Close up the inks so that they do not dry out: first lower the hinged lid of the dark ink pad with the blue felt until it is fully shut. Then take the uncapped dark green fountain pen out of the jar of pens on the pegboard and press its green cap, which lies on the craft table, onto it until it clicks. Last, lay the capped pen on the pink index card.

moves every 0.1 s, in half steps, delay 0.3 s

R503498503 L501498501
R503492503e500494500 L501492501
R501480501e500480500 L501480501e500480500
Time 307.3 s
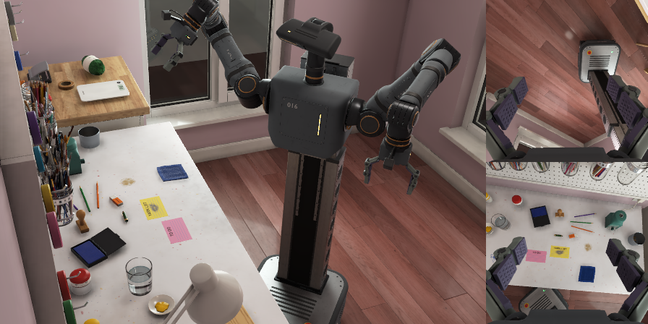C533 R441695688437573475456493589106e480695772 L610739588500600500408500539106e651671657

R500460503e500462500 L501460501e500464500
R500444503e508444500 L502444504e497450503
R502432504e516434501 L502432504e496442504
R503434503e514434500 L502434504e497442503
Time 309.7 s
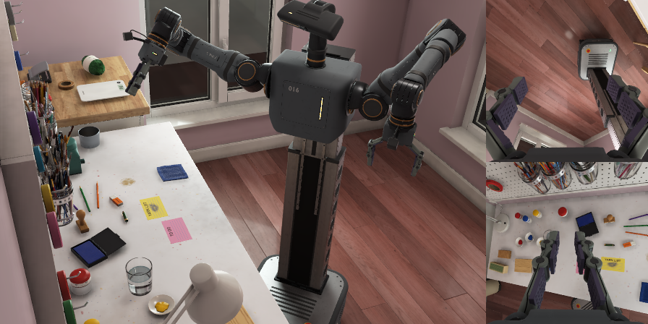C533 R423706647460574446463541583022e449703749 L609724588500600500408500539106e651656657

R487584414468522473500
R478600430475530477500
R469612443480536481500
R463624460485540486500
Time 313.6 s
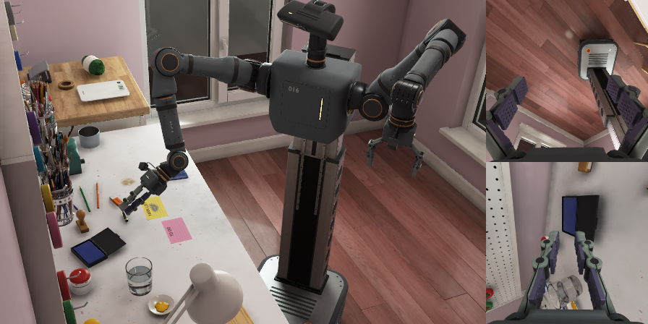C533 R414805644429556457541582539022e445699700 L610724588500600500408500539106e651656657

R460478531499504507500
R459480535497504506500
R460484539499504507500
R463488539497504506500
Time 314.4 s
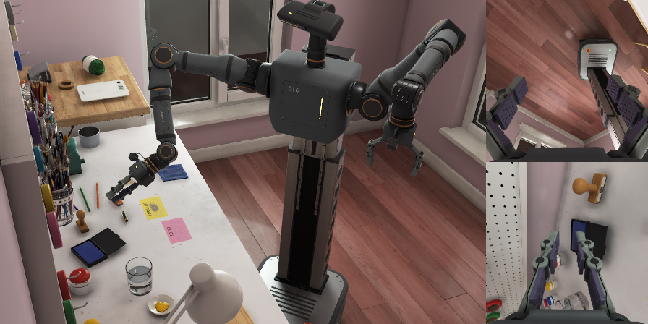C533 R402801653425552460539585537022e441712731 L610724588500600500408500539106e651656657

R506518514497500503500
R514522502
R522526494
R531526482497498500500
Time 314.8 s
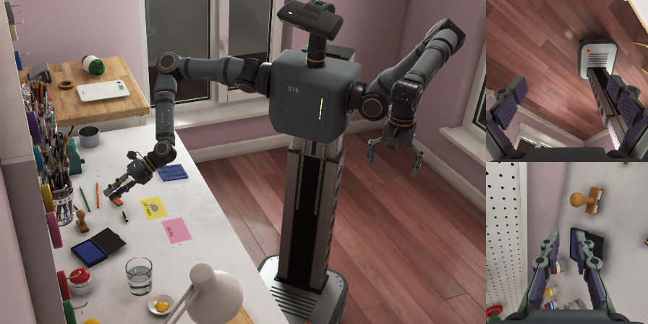C533 R400803657423551461538585536022e447729747 L609724588500600500408500539106e651656657

R536524473
R540522466496496499500
R540518463496494499500
R538514462
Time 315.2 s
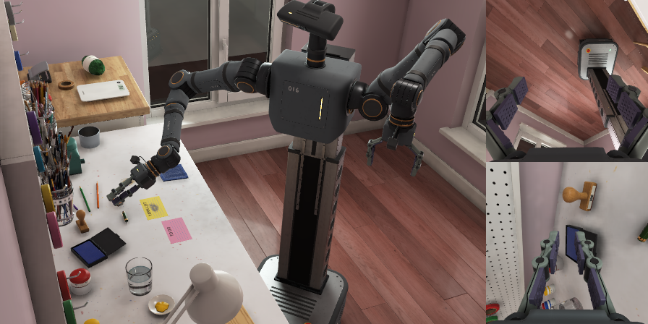C533 R404807655423550460538586535022e457751753 L609724588500600500408500539106e651656657

R537510463499494499500
R532508466499496499500
R526504472499496499500
R518504481
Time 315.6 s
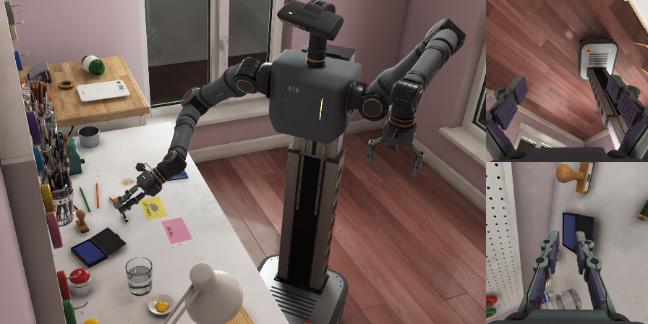C533 R410810648425550457537586535022e468767751 L610724588500600500408500539106e651656657

R512500490
hold
R503498500
hold
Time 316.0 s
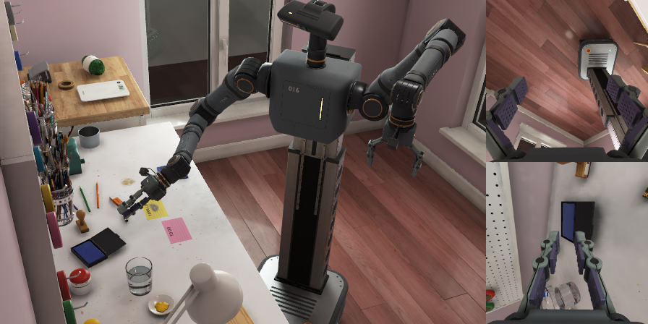C533 R414811644426550456537586535022e473773748 L610724588500600500408500539106e651656657

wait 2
R497518500493502507500
R496540499489504514500
R496560499485506519500
R497566497484506520500
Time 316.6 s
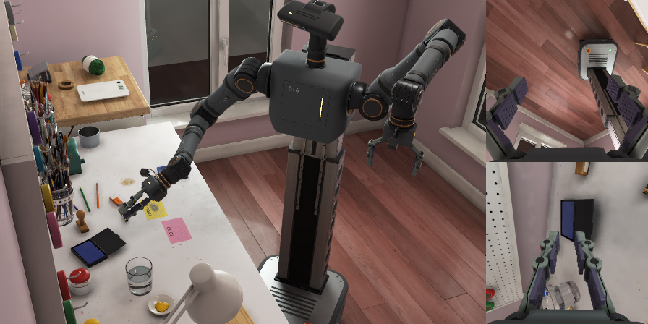C533 R414811644426550456537586535022e474774748 L610724588500600500408500539106e651656657

R497566497484506520500
R497564494484504520500
R494554489489502514500
R491540486
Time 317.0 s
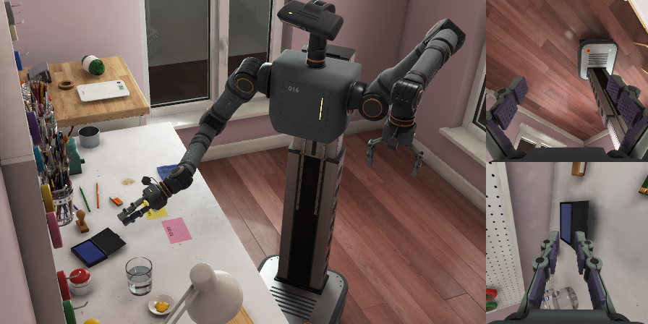C533 R412822643419538455528592526022e487783743 L610724588500600500408500539106e651656657

R485522483
R483512484
R478504482
R480500484
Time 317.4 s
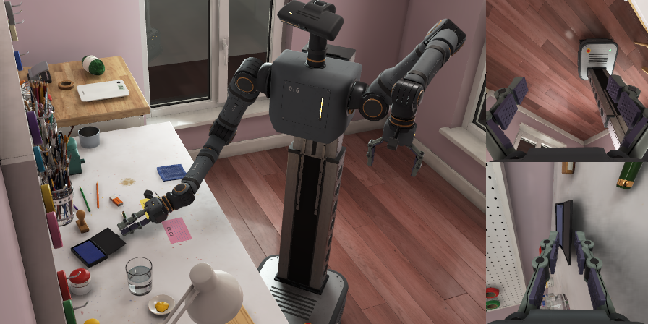C533 R411829641416530454522595521022e492787737 L610724588500600500408500539106e651656657

R484498488
hold
R499498499
hold
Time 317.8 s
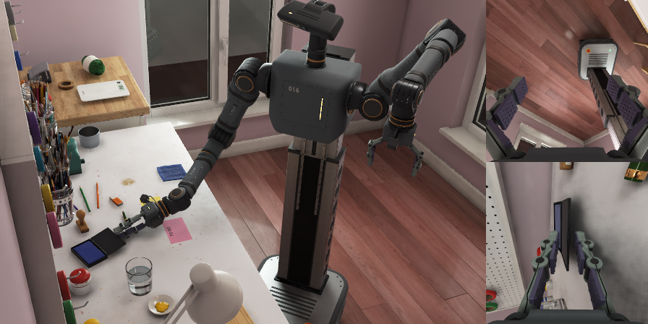C533 R408830638416530454522595521022e490787733 L610724588500600500408500539106e651656657

hold
hold
hold
R501500501
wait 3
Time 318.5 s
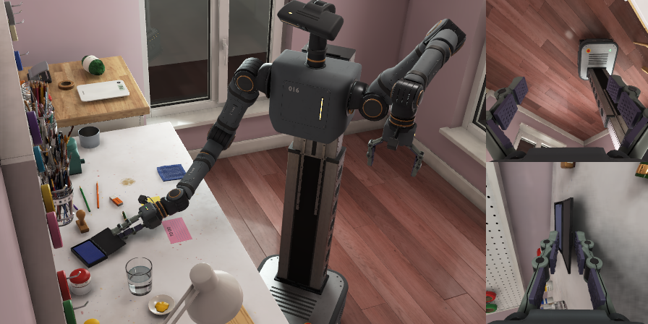C533 R407830638416530454523595521022e490787733 L610724588500600500408500539106e651656657

R499494501500500500478
R499490499
R499488499
R497490500501500499500
R494484500510500490500
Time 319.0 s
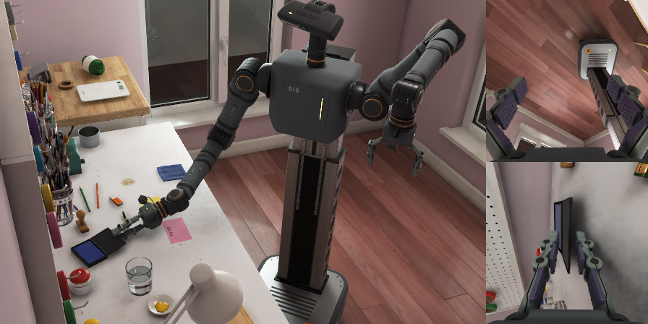C533 R407830638417530454523595521013e490787733 L610724588500600500408500539106e651656657

R491476497521502478500
R491470492530500468500
R491468489534500464500
R490468488536498462500
